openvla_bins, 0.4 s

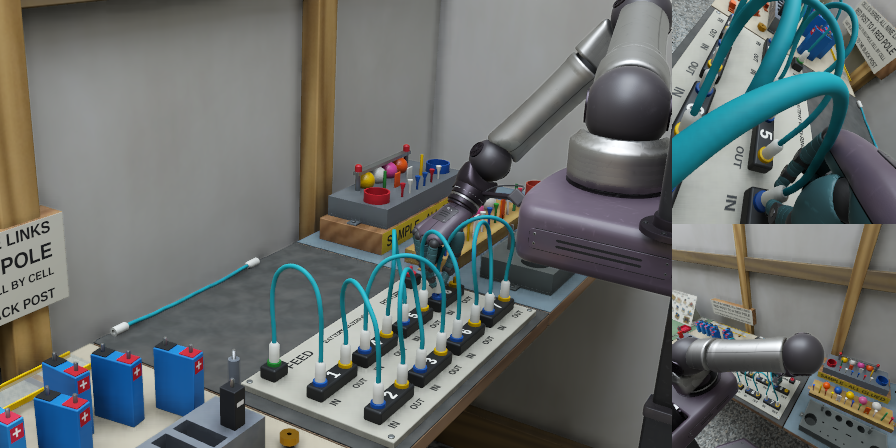R 182 100 1606, -7 95 32, -80 13 -58, 3, tips 17 34 124, 17 58 125, 6 45 64, -10 43 57, -22 42 51. Base. Camera 714, 3 -94 -35

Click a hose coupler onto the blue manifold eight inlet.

129 138 131 128 128 128 0 128 128 127 128 128 127 128 128 127 128 128 127 128 128 127 128 128 128
